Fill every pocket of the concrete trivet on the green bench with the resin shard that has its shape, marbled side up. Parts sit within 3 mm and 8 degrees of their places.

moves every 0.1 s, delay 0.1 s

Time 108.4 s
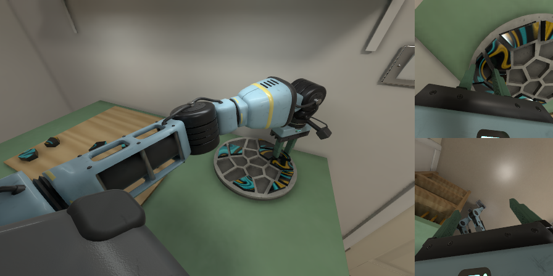C538 R614576187500600500535500406110e586519115 L561600353499600500407499464043e491551322 E540538

hold
L500500500
hold
hold
L500494500
L499489500
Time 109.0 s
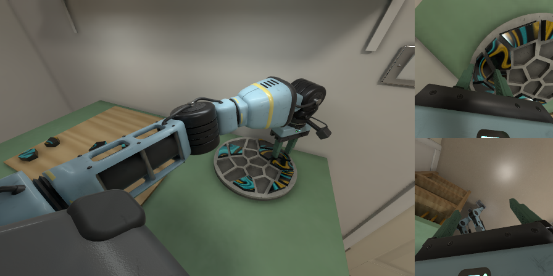C538 R614576187500600500535500406110e586519115 L561600353499600500407499464044e491551322 E540538

L496485500
L490484502500498500540
L479485505500496500540
L466488507499494500539
L452492510499492500500
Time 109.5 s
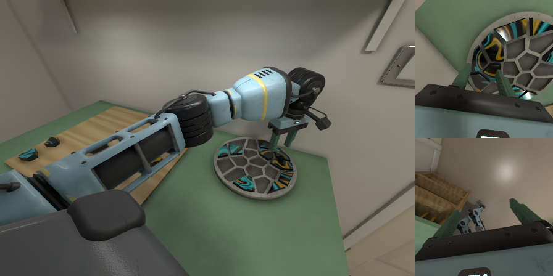C538 R614576188500600500535500406110e586519116 L554592355499600501408500461069e481549330 E540538

L444496512500490500500
L441499512500489500500
L440500512499489501500
L440501512499490501500
L441501512499490500500
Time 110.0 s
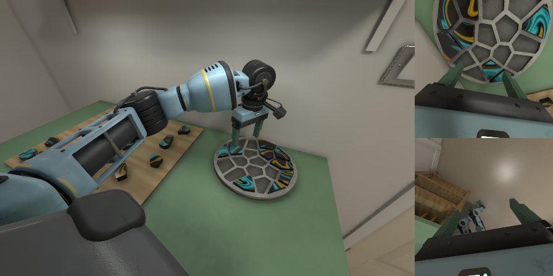C538 R614576187500600500535500406110e586519115 L523590361500600501417500444086e449553340 E540538

L440500512499489500500
L440501512499489501500
L441500513500490501500
L442500512500490500500
L442500512500489500500
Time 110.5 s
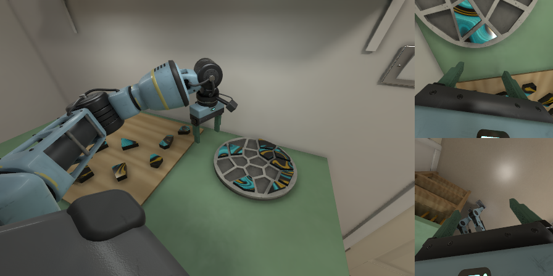C538 R614576187500600500535500406110e586519115 L490590367500600501430500428086e419553337 E540538

L442501512500490500500
L447502511500491500500
L455505510499492501500
L467510507499494501500
L477514505500496500500
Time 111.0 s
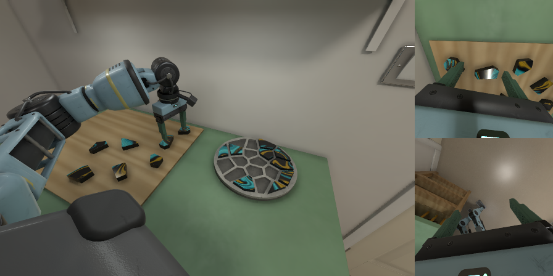C538 R614576187500600500535500406110e587519115 L461592373499600500444500417086e399552329 E540538

L487514503500497500500
L494512501
L498508501
L500504500
hold
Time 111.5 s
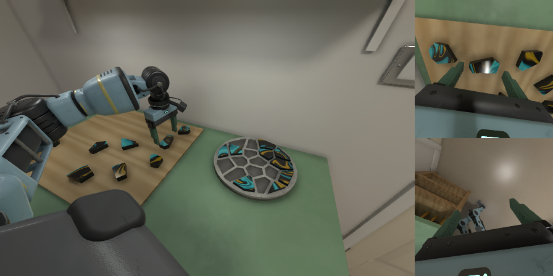C538 R614576187500600500535500406110e586519115 L456598374499600500447500415086e396553328 E540538

hold
L500500500
hold
L500501500
L500504500
L500507500e498496499
L500508500e498497499
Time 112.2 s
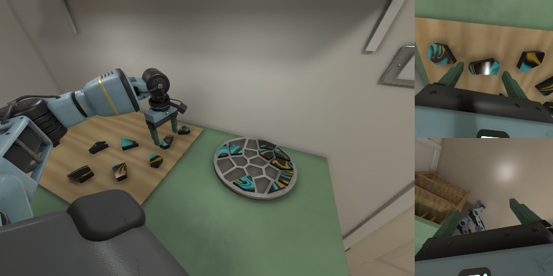C538 R614576187500600500535500406110e586519115 L456600374499600500447500415086e396552327 E540538

L500507500
L500505500
L500502501
hold
hold
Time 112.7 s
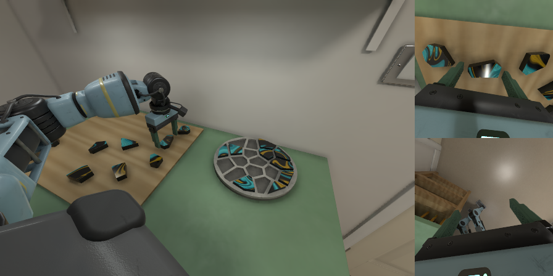C538 R614575187500600500535500406110e586519115 L456602374499600500447500415086e396552327 E540538

L500500500500500500475
hold
hold
hold
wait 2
L500494500500500500490
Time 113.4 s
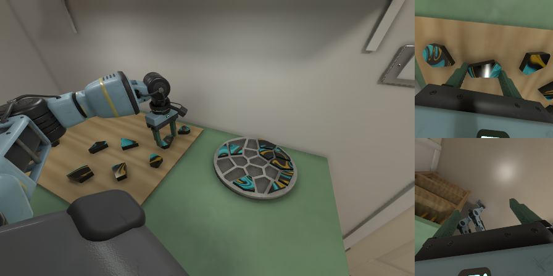C538 R614575187500600500535500406110e586519115 L456602374499600500447500415069e396552327 E540538

L501487499500499500500
L502482498501497500500
L505480496501494500500
L512482492500487500500
L521485487499478500500
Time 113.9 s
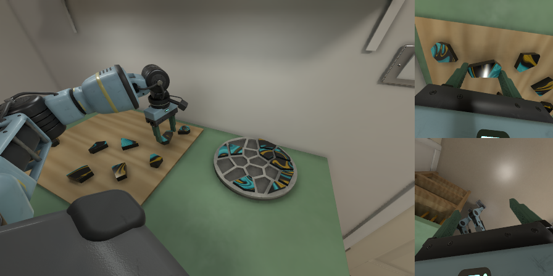C538 R614575187500600500535500406110e586519115 L458594373500600501454501411068e397551328 E540538

L528491481499470500500
L533495477500465500500
L535498476500463500500
L534499476500462500500
L534500476500461500500
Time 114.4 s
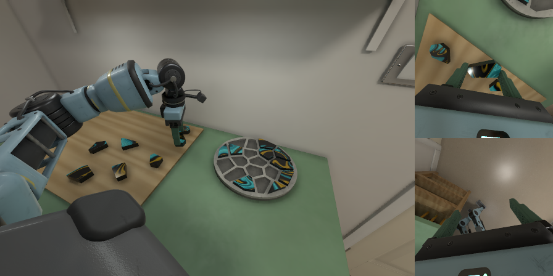C538 R614575187500600500535500406110e586519115 L475590361499600501514501401068e407553333 E540538

L534500477500461500500
L535500477500462500500e525502508
L535500476500462499500e529499508
L535500476500462499500
L534500476499462500500
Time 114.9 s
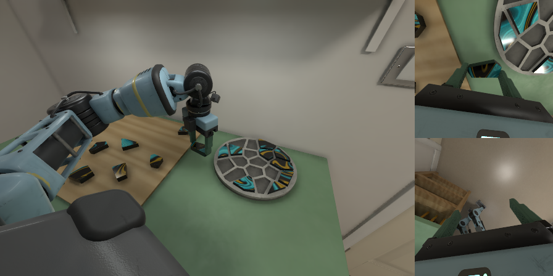C538 R614576187500600500535500406110e587519115 L495590349500600501577501436068e423554338 E540538

L534499477499462500500e532496505
L534500477500462500500e531492504
L531501479500466500500e530497502
L526504482500470499500e525500501
L520507487500477499500e518502500
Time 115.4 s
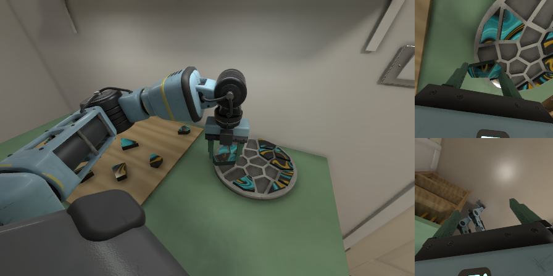C538 R614576188500600500535500406110e586519116 L513591336500600500600500499068e439553340 E540538

L514510490500484500500e515507499
L508510495500491500500e508506499
L503510498500496500500
L501506499
L500503499
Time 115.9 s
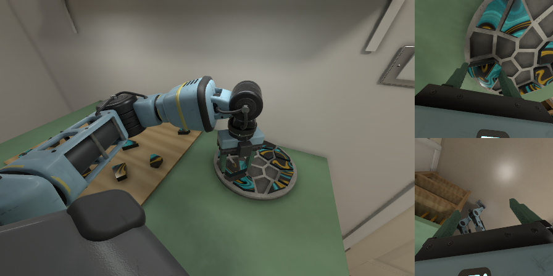C538 R614576187500600500535500406110e587519115 L519596333500600501598500521068e443555340 E540538

hold
hold
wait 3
L500503500500499500500
L500506501
L500507501
